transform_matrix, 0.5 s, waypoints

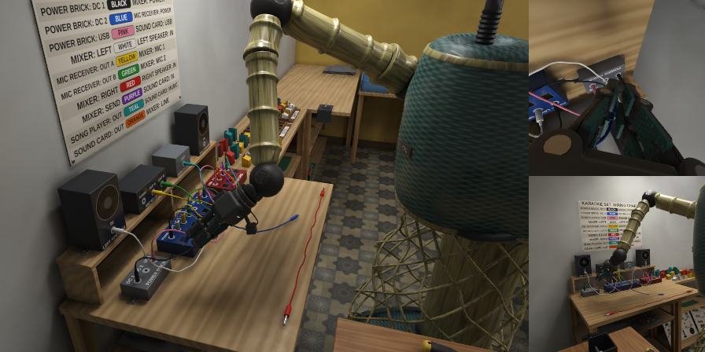R 774 87 161, 77 6 -64, 47 62 62, 9. Base. Camera 736 912 762, -14 -88 -46, -99 15 2
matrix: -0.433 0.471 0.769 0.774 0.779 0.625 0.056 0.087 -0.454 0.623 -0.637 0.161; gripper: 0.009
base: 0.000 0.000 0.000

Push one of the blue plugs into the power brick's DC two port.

matrix: -0.736 0.476 0.482 0.843 0.460 0.873 -0.160 0.085 -0.497 0.105 -0.861 0.158; gripper: 0.000
